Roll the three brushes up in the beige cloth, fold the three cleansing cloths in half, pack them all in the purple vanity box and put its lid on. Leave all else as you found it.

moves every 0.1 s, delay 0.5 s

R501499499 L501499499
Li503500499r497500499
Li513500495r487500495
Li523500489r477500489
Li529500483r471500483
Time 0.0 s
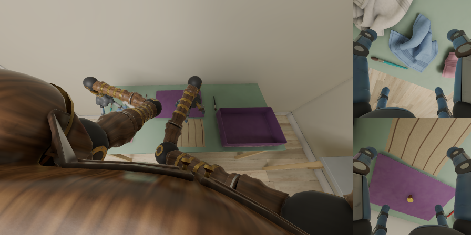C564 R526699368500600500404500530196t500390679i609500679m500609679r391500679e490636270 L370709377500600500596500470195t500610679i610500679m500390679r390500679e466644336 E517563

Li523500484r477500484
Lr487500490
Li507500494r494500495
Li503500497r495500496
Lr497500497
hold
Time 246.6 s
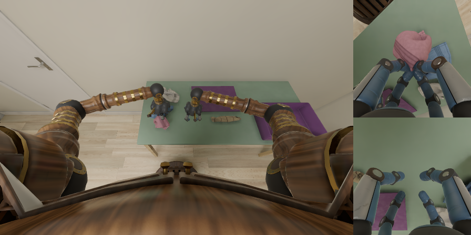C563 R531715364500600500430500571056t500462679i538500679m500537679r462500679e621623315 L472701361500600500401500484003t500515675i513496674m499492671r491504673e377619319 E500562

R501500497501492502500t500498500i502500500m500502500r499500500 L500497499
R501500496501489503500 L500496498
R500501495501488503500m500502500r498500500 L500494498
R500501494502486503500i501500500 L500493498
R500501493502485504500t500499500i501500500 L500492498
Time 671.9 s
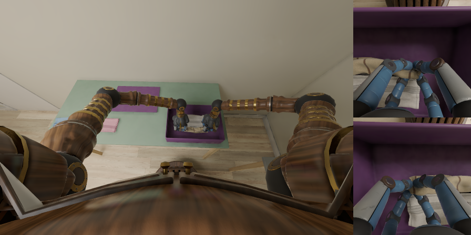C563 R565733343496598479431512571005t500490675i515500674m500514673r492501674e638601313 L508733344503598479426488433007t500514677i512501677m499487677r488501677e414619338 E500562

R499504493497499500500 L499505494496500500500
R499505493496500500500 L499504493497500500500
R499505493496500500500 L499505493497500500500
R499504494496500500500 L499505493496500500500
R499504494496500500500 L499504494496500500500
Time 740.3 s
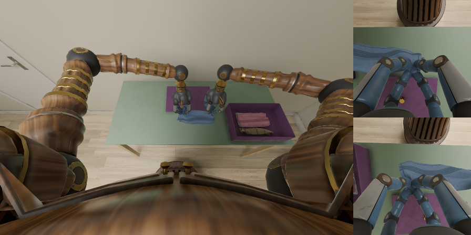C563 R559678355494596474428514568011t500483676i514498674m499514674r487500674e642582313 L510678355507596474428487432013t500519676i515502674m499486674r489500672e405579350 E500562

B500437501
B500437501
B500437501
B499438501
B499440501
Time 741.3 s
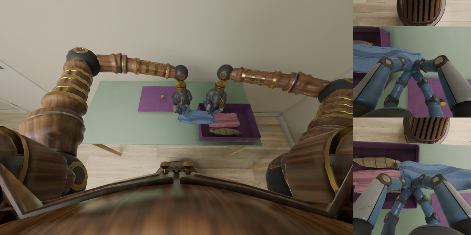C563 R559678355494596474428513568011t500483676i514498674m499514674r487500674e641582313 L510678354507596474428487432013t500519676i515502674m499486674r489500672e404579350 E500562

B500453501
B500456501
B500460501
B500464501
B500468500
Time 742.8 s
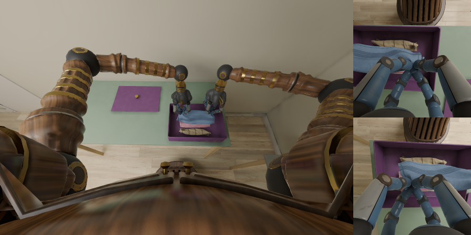C563 R559678355494596474428513568011t500483676i514498674m499514674r487500674e643582313 L509678355507596474428487432013t500519676i515502674m499486674r489500672e406579350 E500562

hold
R500502497 L500502498
R501506496 L500506496
R501512494499501500500 L501512495499501500500
R502516492 L502516494
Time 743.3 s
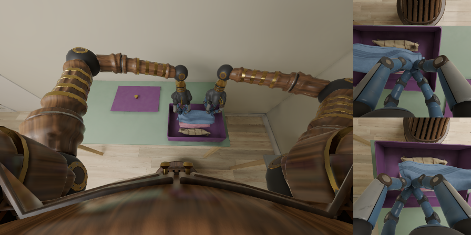C563 R559678355494596474428514568011t500483676i514498674m499514674r487500674e645582313 L510678355507596474428487432013t500519676i515502674m499486674r489500672e408579350 E500562

R503518491 L503518494
R504519491500500500500 L503519493500501500500
R503519493499501500500 L502519494e509511500
R502517494 L502517496500501500500e508509500
R501514497 L501514497e508509500
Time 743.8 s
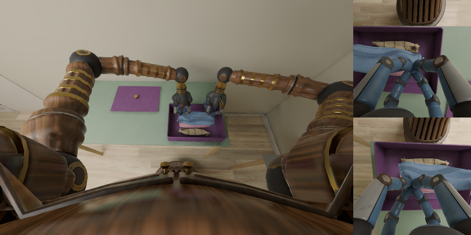C563 R560682353493596473429514569011t500483676i514498674m499514674r487500674e645584312 L510682353507596473428486432013t500519676i515502674m499486674r489500672e409581350 E500562

R501512498500500500500 L500512497499500500500
R500511498 L500511498
R500510498499500500500e496504503 L500510498
R500509499 L501510498
R500509499 L501510499500500500500
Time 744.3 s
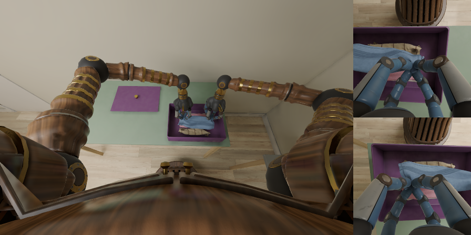C563 R562693350493596472429515569011t500483676i514498674m499513674r487500674e645591310 L512693351506596473427486434013t500519676i515502674m499486673r489500672e412587350 E500562

R500509498 L500509499499500500500
R500508499 L499508500
R500508501 L499508501
R499507503 L499507503
R499506505 L499506505
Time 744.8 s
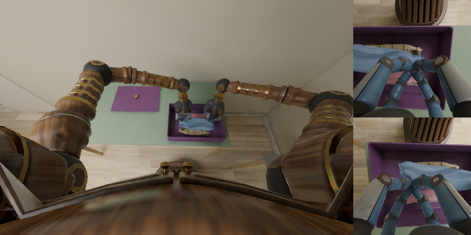C563 R563699350493595471429515569011t500483676i514498674m499513674r487500674e644594309 L513699351506596472427485434013t500519676i515502674m499486673r489500672e414592349 E500562

R499506507 L499506507
R499506509 L499506508
R499505509 L499506508e506502501
R499505508 L499505508
R499504507 L499504508501500500500
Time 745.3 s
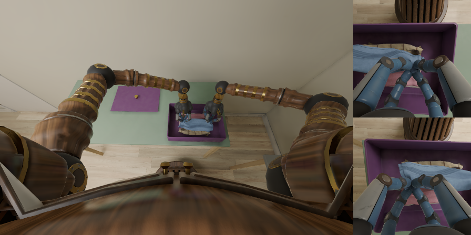C563 R563704351493595471429516569011t500483676i514498674m499513674r487500674e643597310 L513704352506595471427484434013t500519676i515502674m499486673r489500672e416595349 E500562

R500504507501500500500 L499504507
R499504507e494500506 L499504507501500499500
R499504507502500500500 L499504507502500500500
R499503508 L499504507
R500504507 L499504507501500500500
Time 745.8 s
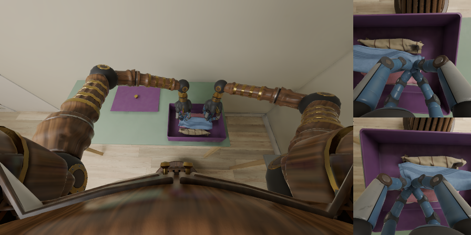C563 R563707356493595471429516569011t500483676i514498674m499513674r487500674e640599312 L513707357506595471427484434013t500519676i515502674m499486673r489500672e418596349 E500562

R500504507 L499504508
R499505507501500499500 L499505507
R499505506 L499505506501500500500
R499505505501500500500 L499505506502500500500
R499505505502500500500 L499505506
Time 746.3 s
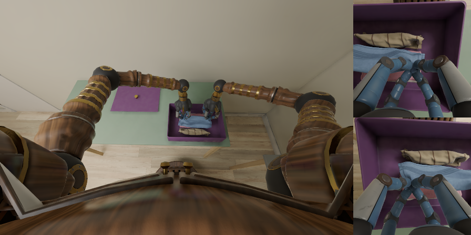C563 R563710361492596473429514569011t500483676i514498674m499513674r487500674e638600314 L513710361506596472427485433013t500519676i515502674m499486674r489500672e420598349 E500562

R499506506 L499507505502500499500
R499508506502501500500 L499508505
R499508506 L499508505502500500500e507503500
R500508505502500500500 L500507505e508503500
R499506503 L499506504502500500500e506503500
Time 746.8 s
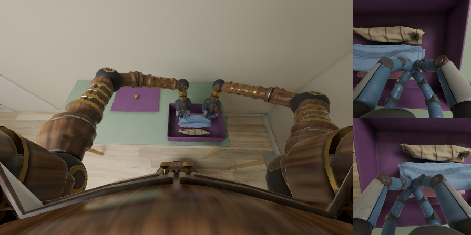C563 R563713364493596474429514569011t500483676i514498674m499513674r487500674e636602315 L513713366506596474427486433013t500519676i515502674m499486674r489500672e422600348 E500562

R499504501502500500500 L499505501
L499501500
L499500499501500500500
R499499499
L499499499
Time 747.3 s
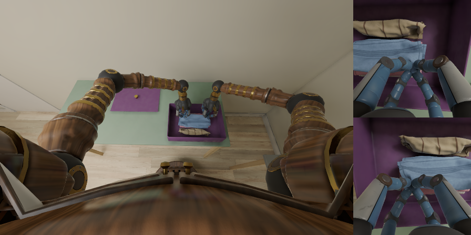C563 R563718368493597477430512570011t500483676i514498674m499514674r487500674e634604316 L514718369506597476427488433013t500519676i515502674m499486674r489500672e424601348 E500562

hold
hold
R499501500 L499501500501500500500
R499504501501500500500 L499504502
R499507502503500500500 L499507503502500500500
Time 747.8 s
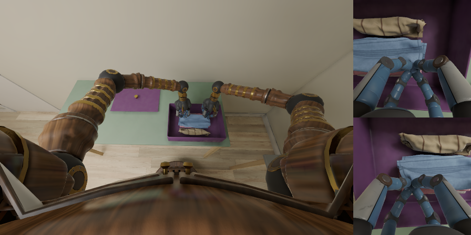C563 R563719369492597478430510570011t500483676i514498674m499514674r487500674e634605316 L514719370506597478427489433013t500519676i515502674m499486674r489500672e424602348 E500562

R499508502503500499500 L499509504503499500500
R499508503503500499500e495503503 L499509505503499500500
R499508504503500500500e495503503 L499509505503500499500
R499508503503501500500 L499508505503500499500
R499508503503501500500 L498507504503500500500
R499507503503500500500 L498507504504500500500
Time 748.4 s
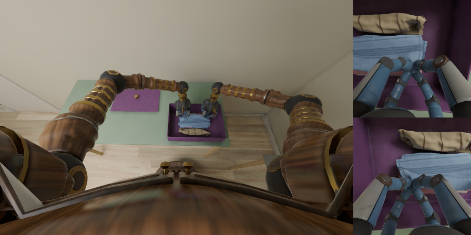C563 R563722370492598480430509571011t500483676i514498674m499514674r487500674e633606315 L514721371506598480427490432013t500519676i514502674m499486674r489500672e425603347 E500562

R499506503503500500500 L499507504504500500500
R499506503504500500500 L499506504503500500500
R499506503504500499500 L498505504503500500500
R499505502503500499500 L499505503504499500500e506500501
R499504502503500498500 L499505502504499501500
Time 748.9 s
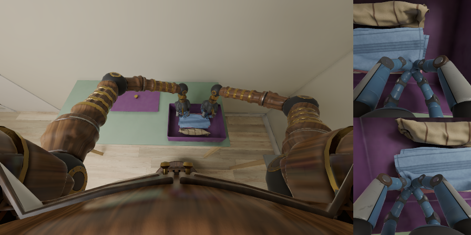C563 R563727372493599485430506571011t500483676i514498674m499514674r487500674e632608315 L514726375506599485427494432013t500519676i514502674m499486674r489500672e426605347 E500562

R499503501503501498500 L499504502503500502500
R498503501503500498500 L500503501502500502500
R499502500 L500502501502500501500t500486492
R499501500502500499500 L499501501502500501500
hold
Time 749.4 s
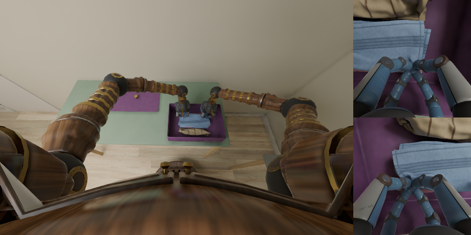C563 R563730375494599491430502572011t500483676i514498674m499514674r487500674e631610315 L514730377506599491428498431013t500519676i514502674m499486674r488500673e427606346 E500562

hold
Lt500486492
hold
hold
hold
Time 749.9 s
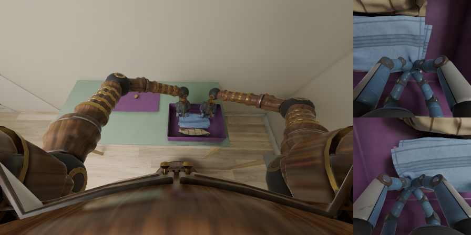C563 R563732376496600495430501572011t500483676i514498674m499514674r487500674e631611315 L514732379503600495428498431013t500518676i514502674m499486674r488500673e430606347 E500562

L499499498501500500500i481499488
hold
R499499498501500500500
L499499499501500500500
Rt500512493i484502490m501484490r516500490 Lt500487492i484498490m501517490r514500491
R499499499501500500500t500509495i488502493m501488493r512500493 L499499499501500500500t500489494i487498492m501513493r511500494
Rt500508496i489502494m501490494r510500494 Lt500490495i488499494m501512494r510501495
R499499498501500499500t500505498i494502497m501494497r506500497 L499499498501500499500t500494497i492499496m501508496r505501498
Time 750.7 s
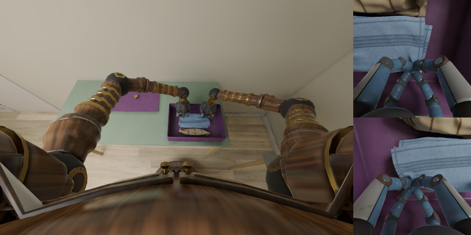C563 R563732376496600495430501572011t500483676i514498674m499514674r487500674e631611315 L514732379503600495428499431013t500518676i514502674m499486674r488500673e430605347 E500562

Rt500498500i503502501m501503501r497500501 Lt500501500i502499501m501498501r496501502
R499499498501500500500t500490502i512502504m501512504r487500504 L498499498501500500500t500508502i512499504m500488504r486500505
Rt500493502i510501504m501510504r489499504 Lt500505502i510499504m500490504
R500498499502500500500t500490503i513501504m500513504r487499504 L499498498502500500500t500509501i512499503m500487503r484501504
R499497499t500496502i506500502m500506502r494500502 L500497498t500503500i504500501m500495501r494501502
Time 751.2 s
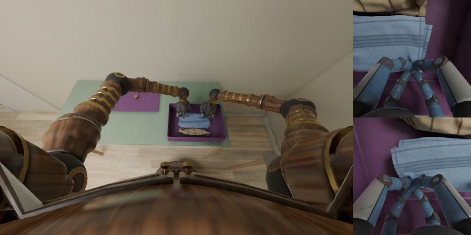C563 R563732376496600497430500572012t500483676i514498674m499514674r486500674e631611314 L514732379503600497428500431013t500519677i515501675m500486675r488499673e430605347 E500562

R499496498502500500500t500495500i506500500m500505500r495500500 L499496498501500500500t500504500i505500500m500495500r495500500
R499495498t500498500i502500500m500501500r499500500 L499496499502500500500r499500500
R500494498502501500500t500496500i504500500m500503500r497500500 L499495498t500503500i504500500m500496500r497500500
R499494498t500498500e501496502 L499494498502500500500r498500500
R499493498501500500500t500498500m500503500r497500500 L498492498t500502500i502500500r498500500
